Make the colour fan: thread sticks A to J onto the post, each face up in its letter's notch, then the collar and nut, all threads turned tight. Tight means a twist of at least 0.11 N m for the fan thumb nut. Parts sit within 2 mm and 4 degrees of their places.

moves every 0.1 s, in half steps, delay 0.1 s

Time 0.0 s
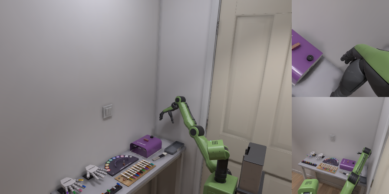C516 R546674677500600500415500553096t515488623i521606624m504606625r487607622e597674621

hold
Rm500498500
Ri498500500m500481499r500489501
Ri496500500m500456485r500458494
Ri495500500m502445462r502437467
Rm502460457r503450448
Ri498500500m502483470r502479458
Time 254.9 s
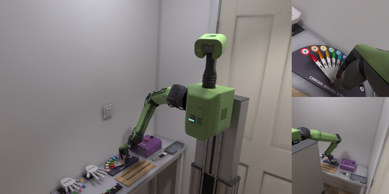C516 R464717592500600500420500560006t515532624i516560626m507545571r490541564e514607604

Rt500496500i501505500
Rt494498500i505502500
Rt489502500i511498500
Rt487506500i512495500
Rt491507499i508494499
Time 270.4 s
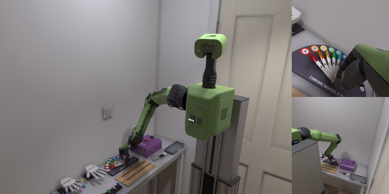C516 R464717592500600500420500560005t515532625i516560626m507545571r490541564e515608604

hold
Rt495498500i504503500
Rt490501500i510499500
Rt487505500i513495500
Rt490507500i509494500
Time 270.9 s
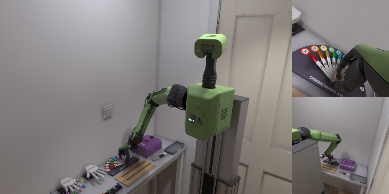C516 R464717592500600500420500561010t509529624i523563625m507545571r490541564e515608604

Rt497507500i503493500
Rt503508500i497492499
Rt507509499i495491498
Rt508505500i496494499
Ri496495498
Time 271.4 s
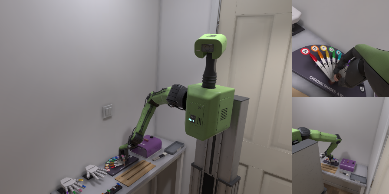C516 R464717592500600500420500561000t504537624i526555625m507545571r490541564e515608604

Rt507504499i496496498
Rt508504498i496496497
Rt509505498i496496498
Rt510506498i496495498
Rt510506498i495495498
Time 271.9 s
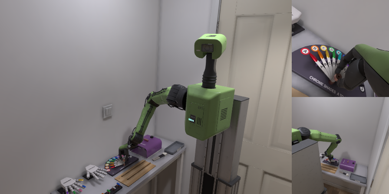C516 R464717592500600500420500560002t508534624i522558625m507545571r490541564e515608604

Rt510507498
Ri497493498
Rt504500500i498501500
Rt503497500i499504500
Rt501496500i499505500
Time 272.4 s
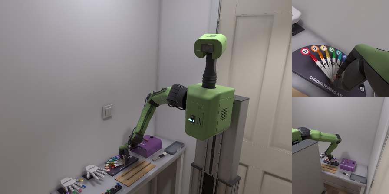C516 R464717592500600500420500560007t516531625i516561625m507545571r490541564e515608604

Rt498497500i502504500
Rt491499500i507501500
Rt487504500i512497500
Rt487507500i511494500
Rt494507499i506493499
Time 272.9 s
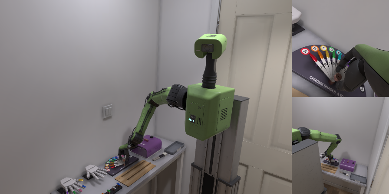C516 R464717592500600500420500560007t503531625i527561626m507545571r490541564e515608604

Rt501508499i499492499
Rt507509499i495491498
Rt507508499i495492498
Rt508505499i497495498
Ri497495498
Rt508504499i496496498
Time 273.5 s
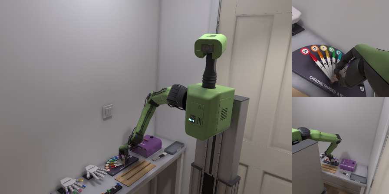C516 R464717592500600500420500561000t505537624i526555625m507545571r490541564e515608604

Rt509504499i496496498
Rt510505498i495496497
Rt510506498i495495497
Rt510507498i495494498
Rt509508498
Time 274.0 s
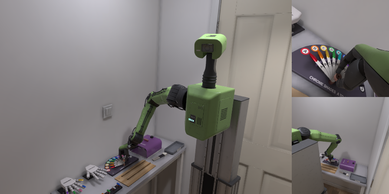C516 R464717592500600500420500560004t509533624i520559625m507545571r490541564e515608604

hold
Rt503498500i499503500
Rt502495500i499505500
Rt500496500i500505500
Rt494498500i505502500
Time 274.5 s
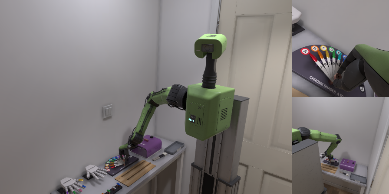C516 R464717592500600500420500560010t516529625i515563625m507545571r490541564e515608604

Rt489502500i511498500
Rt487506500i512495500
Rt491507499i508494499
Rt498508499i501493499
Rt505509499i497492498
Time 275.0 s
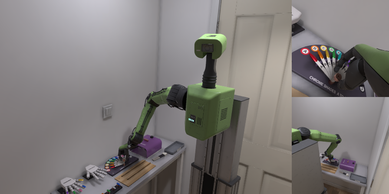C516 R464717592500600500420500560005t502533625i528560625m507545571r490541564e515608604

Rt507509499i495491498
Rt508505500i497495499
Ri496495499
Rt507504499i496496498
Rt508504498
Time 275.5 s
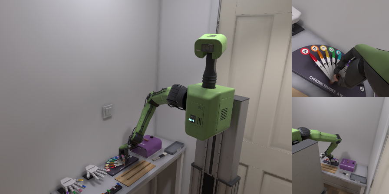C516 R464717592500600500420500561000t505537624i525555625m507545571r490541564e515608604

Rt510505498i496496497
Rt510505498i495495498
Rt510506498i495495498
Rt509508498i496494498
Rt508509498
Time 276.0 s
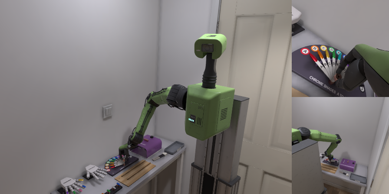C516 R464717592500600500420500560004t511533624i519559625m507545571r490541564e515608604

Rt504499500i498502500
Rt503496500i499505500
Ri499505500
Rt496497500i503503500
Rt490500500i508500500
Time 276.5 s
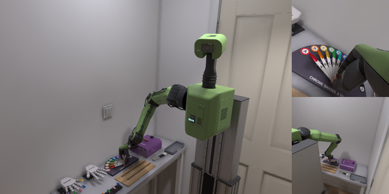C516 R464717592500600500420500560011t517529624i515564625m507545571r490541564e515608604

Rt486504500i512496500
Rt489507500i511494500
Rt496508499i505493499
Rt503509499i499492499
Rt507509499i495491498
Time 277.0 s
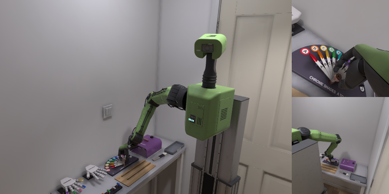C516 R464717592500600500420500561003t502534624i529558625m507545571r490541564e515608604

Rt508505500
Ri496495498
Rt507504499i496496498
Rt508504499i496496498
Rt509505498i496496498
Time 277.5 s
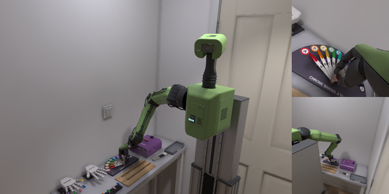C516 R464717592500600500420500561000t505536624i525556625m507545571r490541564e515608604

Rt509505498i495495498
Rt510506498i495495498
Rt510507498i496494498
hold
Rt505500500i498501500
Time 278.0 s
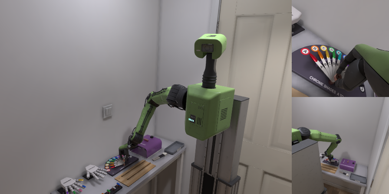C516 R464717592500600500420500560005t512532624i518559625m507545571r490541564e515608604

Rt503498500i498504500
Rt502496499i498505499
Rt499497499i501504499
Rt493499500i506502500
Rt488503500i511498500
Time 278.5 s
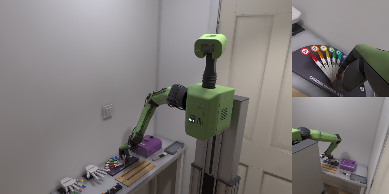C516 R464717592500600500420500560011t516529624i515564625m507545571r490541564e515608604

Rt487506500i512494500
Rt492507500i507493500
Rt500508500i501492500
Rt506509499i496491498
Rt508508499i495491498
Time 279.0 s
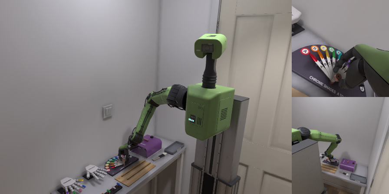C516 R464717592500600500420500561000t502535624i529557625m507545571r490541564e515608604

Rt507505499i496495498
Rt507504499i496496498
Rt508504499
Rt509504499i496496498
Rt509505499i495496498
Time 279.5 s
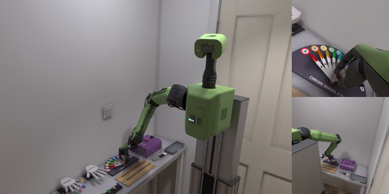C516 R464717592500600500420500560000t506536624i524556625m507545571r490541564e515608604

Rt510506498i495495497
Rt510507498i495494498
Rt509508498
Rt508509498
Rt504499500i499502500
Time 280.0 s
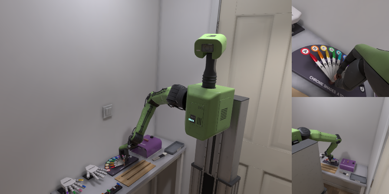C516 R464717592500600500420500560005t513532625i516559626m507545571r490541564e515608604

Rt503496499i499505499
Rt501496499
Rt495497500i504503500
Rt489501500i509499500
Rt486505500i512495500
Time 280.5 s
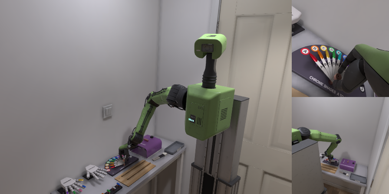C516 R464717592500600500420500560011t515528624i516564625m507545571r490541564e515608604

Rt490507500i509493500
Rt497507500i504493500
Rt504509499i498492498
Rt507509499i495491498
Rt508505499i496495498
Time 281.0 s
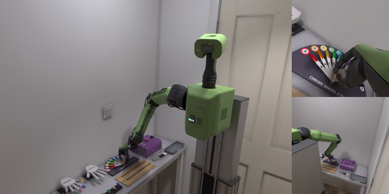C516 R464717592500600500420500561000t504537624i527555624m507545571r490541564e515608604

hold
Rt507504499i496496498
Rt508504499i496496498
Rt509505499i495496498
Rt510506498i495495498
